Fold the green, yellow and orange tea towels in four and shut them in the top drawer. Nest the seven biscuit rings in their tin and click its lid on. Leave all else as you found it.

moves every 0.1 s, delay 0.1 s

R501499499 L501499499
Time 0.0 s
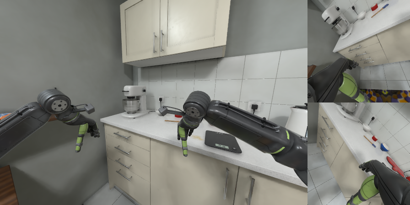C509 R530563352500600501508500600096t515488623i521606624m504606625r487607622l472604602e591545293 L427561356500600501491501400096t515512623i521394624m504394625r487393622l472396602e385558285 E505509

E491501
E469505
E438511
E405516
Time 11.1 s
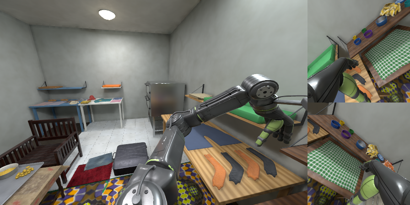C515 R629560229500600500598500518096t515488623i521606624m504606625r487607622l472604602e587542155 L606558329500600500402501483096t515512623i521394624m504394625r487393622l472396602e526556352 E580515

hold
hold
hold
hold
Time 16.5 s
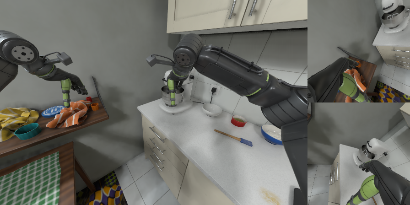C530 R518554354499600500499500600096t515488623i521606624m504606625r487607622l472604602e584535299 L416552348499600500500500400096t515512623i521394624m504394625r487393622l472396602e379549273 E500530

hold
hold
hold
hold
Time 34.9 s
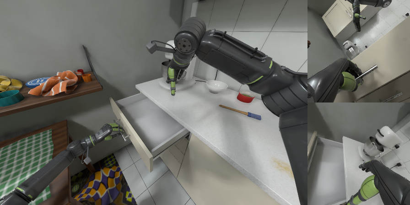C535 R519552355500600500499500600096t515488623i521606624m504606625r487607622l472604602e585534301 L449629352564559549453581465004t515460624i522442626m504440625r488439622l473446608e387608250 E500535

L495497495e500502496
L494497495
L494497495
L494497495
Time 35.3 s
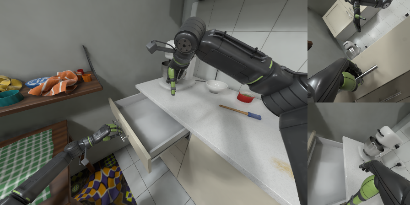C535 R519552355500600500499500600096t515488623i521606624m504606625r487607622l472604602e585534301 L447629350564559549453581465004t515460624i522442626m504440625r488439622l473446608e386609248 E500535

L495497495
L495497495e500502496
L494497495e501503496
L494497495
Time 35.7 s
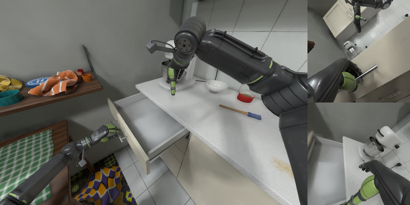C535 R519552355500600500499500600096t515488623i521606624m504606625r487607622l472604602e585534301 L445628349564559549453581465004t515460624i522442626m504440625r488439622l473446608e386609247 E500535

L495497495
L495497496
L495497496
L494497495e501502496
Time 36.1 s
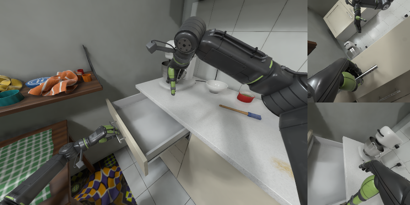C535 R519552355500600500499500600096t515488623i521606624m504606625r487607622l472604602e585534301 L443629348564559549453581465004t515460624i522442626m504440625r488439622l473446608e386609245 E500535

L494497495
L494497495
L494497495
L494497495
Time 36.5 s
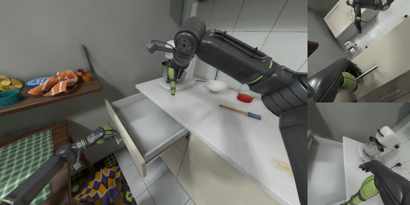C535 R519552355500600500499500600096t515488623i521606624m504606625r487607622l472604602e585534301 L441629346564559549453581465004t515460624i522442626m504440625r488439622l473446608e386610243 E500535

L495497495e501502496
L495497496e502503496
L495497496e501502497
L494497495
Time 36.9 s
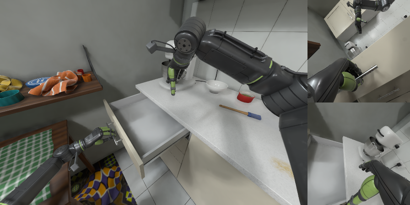C535 R519552355500600500499500600096t515488623i521606624m504606625r487607622l472604602e585534301 L439629345564559549453581465004t515460624i522442626m504440625r488439622l473446608e386610241 E500535

L494496495
L494496495
L495497496e501502497
L495497495
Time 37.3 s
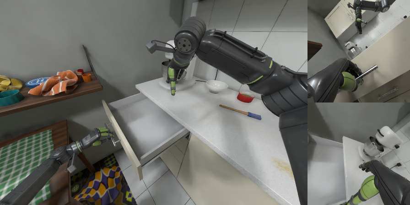C535 R519552355500600500499500600096t515488623i521606624m504606625r487607622l472604602e585534301 L437629343564559549453581465004t515460624i522442626m504440625r488439622l473446608e386610240 E500535

L494496495
L494496495
L494496495e501502497
L495496495
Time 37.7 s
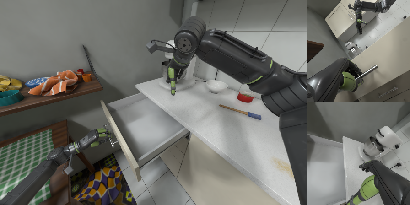C535 R519552355500600500499500600096t515488623i521606624m504606625r487607622l472604602e585534301 L435629342564559549453581464004t515460624i522442626m504440625r488439622l473446608e386610238 E500535

L495496496
L495496496
L494496495
L494496495e502502497
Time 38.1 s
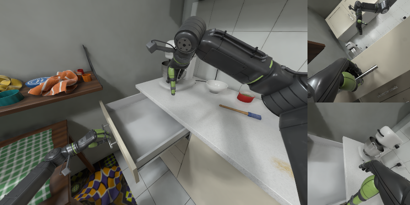C535 R519552355500600500499500600096t515488623i521606624m504606625r487607622l472604602e585534301 L433629340564559549453581464004t515460624i522442626m504441625r488439622l473446608e386611237 E500535

L494496495
L495496496
L494496496
L494496495e502502497
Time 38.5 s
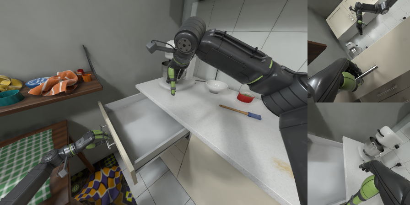C535 R519552355500600500499500600096t515488623i521606624m504606625r487607622l472604602e585534301 L431629339564559549453581464004t515460624i522442626m504441625r488439622l473446608e387612235 E500535

L494496495
L494496495
L494496495
L494496495
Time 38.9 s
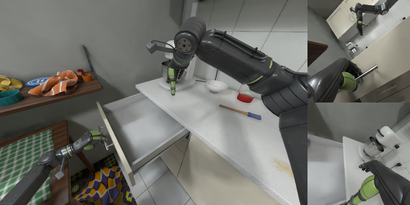C535 R519552355500600500499500600096t515488623i521606624m504606625r487607622l472604602e585534301 L429629337564559549453581464004t515460624i522442626m504441625r488439622l473446608e387612234 E500535

L495496496e502503498
L495496496
L495496496
L494496495
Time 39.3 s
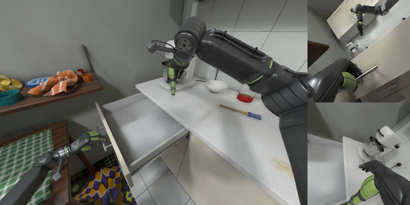C535 R519552355500600500499500600096t515488623i521606624m504606625r487607622l472604602e585534301 L427629336564559549453581464004t515460624i522442626m504441625r488439622l473446608e388613232 E500535

L494496495
L494496495
L495496496
hold
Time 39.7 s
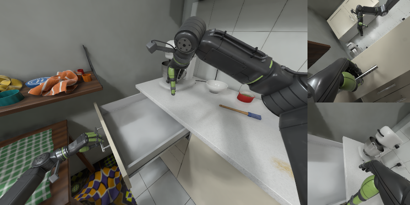C535 R519552355500600500499500600096t515488623i521606624m504606625r487607622l472604602e585534301 L425629334564559549453581464004t515460624i522442626m504441625r488439621l473446608e388612231 E500535

hold
L499496499
hold
Lt501482493i498509497m501504499r500502499
Lt500498500i500501500m500501500r500501500
Lt500502500i500498500m500498500r500498500l500498500
Lt500503500i501496500m499496500r500496500l500496500
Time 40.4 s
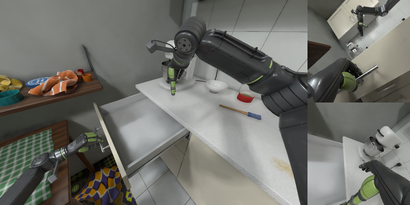C535 R519552355500600500499500600096t515488623i521606624m504606625r487607622l472604602e585534301 L424628334564559549453581464007t515463625i522441626m504440626r488439622l473446608e387612231 E500535

Lt500509499i500491499m500492499r500491500l499491500
Lt500522499i500483500m500485500r500485500l499480501
R501499499 Lt500519499i499485500r500489500
Lt500511500i499491500l500487500
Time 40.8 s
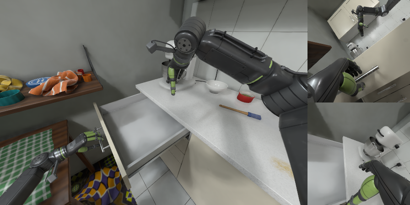C535 R519552355500600500499500600096t515488623i521606624m504606625r487607622l472604602e585534301 L424628335564559549453581464035t515478624i522428626m504428625r488426622l472430609e387612231 E500535

Lt500502500r500498500l501494500
hold
Ll500498500
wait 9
L502499499
hold
hold
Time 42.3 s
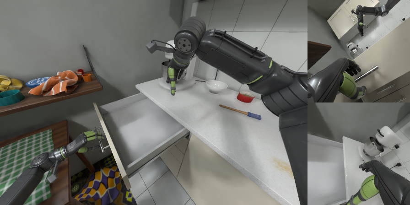C535 R519552355500600500499500600096t515488623i521606624m504606625r487607622l472604602e585534301 L424628334564559549453581464046t515484624i521423626m504424625r488423622l472420609e387612231 E500535

hold
Rt500510501i500490501m500489500r500489500l500492504 L495496495
Rt500512501i500488501m500488500r500488500l500491505 L488493490
R504499497t500514501i500487500m500488500r500489500 L482487486499499501500
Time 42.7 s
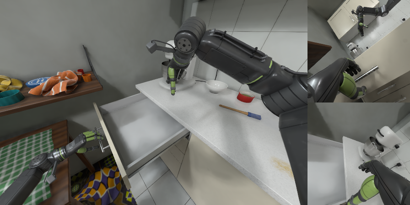C535 R519552355500600500499500600090t515494624i521599626m504600625r488600622l472600605e585534301 L423627333564559549453581464046t515484624i521423626m504424625r488423622l472420609e387612230 E500535

R509499495t500512500i500489500m500488500r500488500l501493503 L481482485498497503500e494492484
R517500492t500512500i500488500m500488500r500488500l501491503 L487476489495495505500e491486482
R523500490t500512500i500488500m500488500r500488500l500490502 L495471494493492507500e483475483
R526500490t500503500i500499500m500499500r500494500l500492501 L499469497492491509500
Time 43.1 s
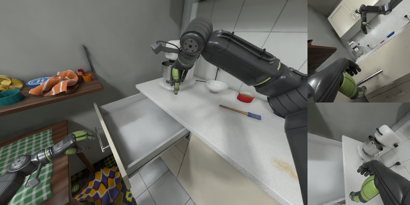C535 R524552353500600501499499600059t515510624i521583625m504584625r488585622l473589609e588534300 L416620328558565549452576457046t515484624i521423626m504424625r488423622l472420609e384607224 E500535

R526501489t501513499i500494500m500497500r500495500l500493500 L501470498492491509500
R525501489t500502500i500497500m500495500r500497500l500496500 L502472499492491508500
R524500490t500502500i500496500m500495500l500497500 L503474499492490507500
R524501490t500506499i500496499 L505477500491490506500
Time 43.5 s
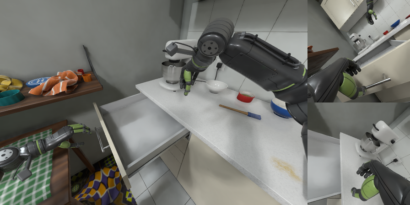C535 R534553349500600501499499600045t515518624i521577625m504579625r488578622l473580610e598537296 L415608328542577548450563441046t515484624i521423626m504424625r488423622l472420609e374591219 E500535

R524501489t500499500i500499500m500499500r500499500 L507479502490490505500
R524502490i500501500 L509481503490490504500e491468509
R523502491 L510483503490490503500e494479509
R522502491t500499500 L508484503490490503500e496485513
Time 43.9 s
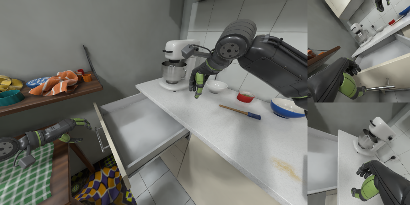C535 R544554345500600501499499600044t515517624i521576625m504577625r488577622l473580610e606539290 L417600329529586541456550426046t515484624i521423626m504424625r488423622l472420609e368573220 E500535

R522501490 L508485503490490503500e496488514
R522501490 L507484503490489504500e497488518
R523501491 L507484504490489504500
R523502491499501500500 L507485504490489504500
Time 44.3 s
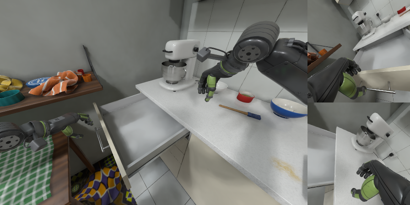C535 R552555342500600501499499600045t515517624i521577625m504577625r488577622l473580610e613542284 L419595330520592533464538415046t515484624i521423626m504424625r488423622l472420609e367568227 E500535

R522502491 L507485504490489504500
R522502491 L507484504490489504500
R522502490 L508484504490490503500
R522502490 L508485503490490503500
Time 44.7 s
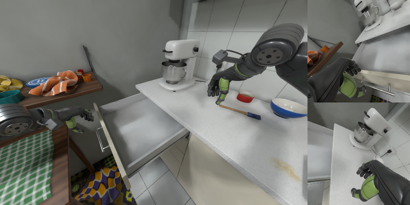C535 R561556338500600500500500600045t515517624i521577625m504577625r488577622l473579610e619545277 L421589331510597521478523405046t515484624i521423626m504424625r488423622l472420609e366557237 E500535

R522501490 L507485503490489504500
R520501491 L506486503491490504500
R518501492 L506487503492492503500
R514501494 L505490502493494503500
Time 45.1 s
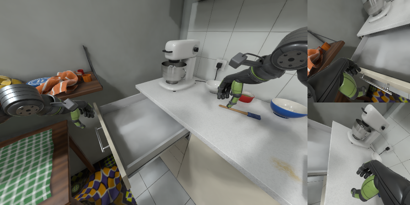C535 R571557334500600500500500600045t515517624i521577625m504577625r488577622l473579610e624547270 L424582333503600506493507400046t515484624i521423626m504424625r488423622l472420609e368544248 E500535

R510500495 L503492502495495502500
R505500497
R501499498 L500498499
hold
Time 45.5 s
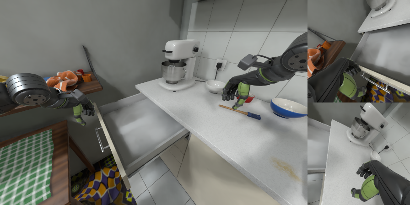C535 R575558333500600500500500600045t515517624i521577625m504577625r488577622l473579610e626548266 L425580333500600501499501400046t515484624i521423626m504424625r488423622l472420609e371537253 E500535

hold
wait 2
L500500500
R501498499 L499500500
hold
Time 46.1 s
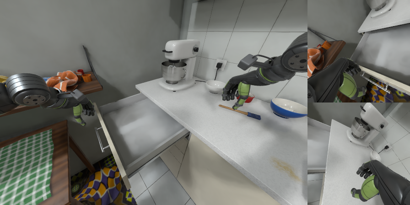C535 R575558333500600500500500600045t515517624i521577625m504577625r488577622l473579610e626548266 L425580333500600501499501400046t515484624i521423626m504424625r488423622l472420609e371537253 E500535

hold
hold
B499502501
B497507504
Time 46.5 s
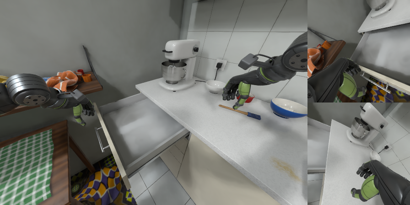C535 R575557333500600500500500600045t515517624i521577625m504577625r488577622l473579610e626548266 L425580333500600501499501400046t515484624i521423626m504424625r488423622l472420609e371537253 E500535

R499499498 B495514509
B492521514
L496500498 B488528519
B485535523
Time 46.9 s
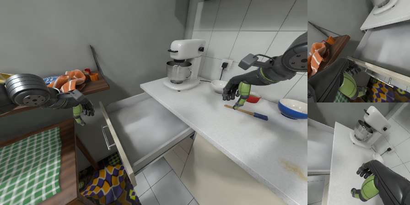C535 R575558332500600500500500600045t515517624i521577625m504577625r488577622l473579610e627548265 L424580333500600501499501400046t515484624i521423626m504424625r488423622l472420609e372537254 E500535

B482541527
B480547530
B478552534
B476556536
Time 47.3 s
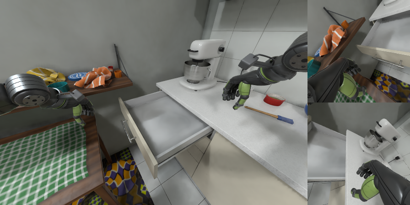C535 R575557332500600500500500600045t515517624i521577625m504577625r488577622l473579610e629548265 L424580333500600501499501400046t515484624i521423626m504424625r488423622l472420609e374537255 E500535

B474559539
B473561541
B472563542
R500499499 B471566543
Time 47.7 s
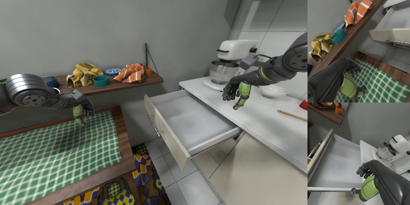C535 R575557332500600500500500600045t515517624i521577625m504577625r488577622l473579610e630548264 L425580333500600501499501400046t515484624i521423626m504424625r488423622l472420609e375537256 E500535

B470566543
B471565543
B472564543
B473562541
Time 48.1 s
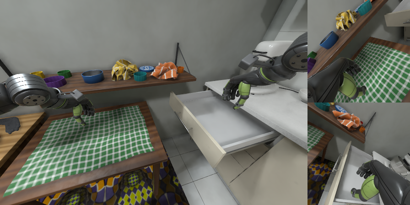C535 R575557332500600500500500600045t515517624i521577625m504577625r488577622l473579610e631548265 L425580333501600501499501400046t515484624i521423626m504424625r488423622l472420609e376537256 E500535

B473559539
B475555537
B478551534
B480546530
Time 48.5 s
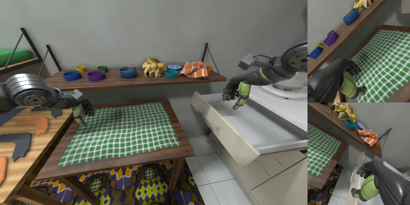C535 R575557332500600500500500600045t515517624i521577625m504577625r488577622l473579610e630548265 L425580333501600501499501400046t515484624i521423626m504424625r488423622l472420609e375537256 E500535

B483541527
B486535523
B488529519
B491521514
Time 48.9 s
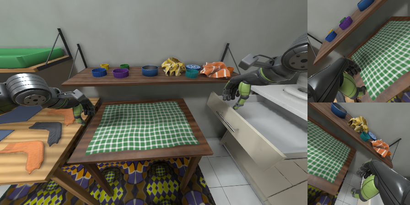C535 R576557333500600500500500600045t515517624i521577625m504577625r488577622l473579610e629548266 L425580333501600501499501400046t515484624i521423626m504424625r488423622l472420609e374537255 E500535

B494514509
B497507504
hold
hold
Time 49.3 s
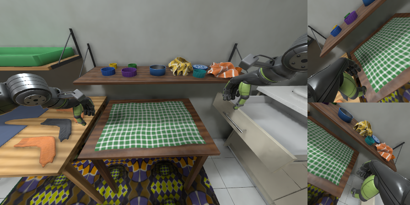C535 R576557333500600500500500600045t515517624i521577625m504577625r488577622l473579610e627549266 L425580333501600501499501400046t515484624i521423626m504424625r488423622l472420609e372537254 E500535

hold
hold
hold
hold
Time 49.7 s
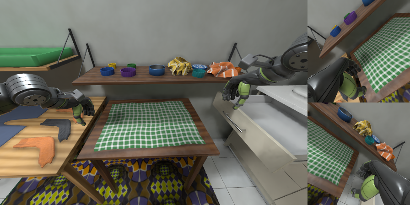C535 R575557332500600500500500600045t515517624i521577625m504577625r488577622l473579610e626548266 L425580333500600501499501400046t515484624i521423626m504424625r488423622l472420609e371537253 E500535

hold
hold
E500501
E500508
E500513
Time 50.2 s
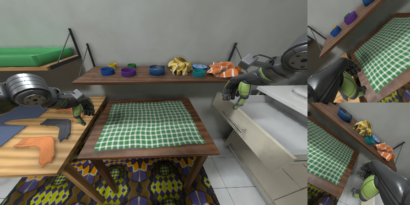C535 R575557333500600500500500600045t515517624i521577625m504577625r488577622l473579610e626548266 L425580333500600501499501400046t515484624i521423626m504424625r488423622l472420609e371537253 E500535

E500513
hold
hold
hold
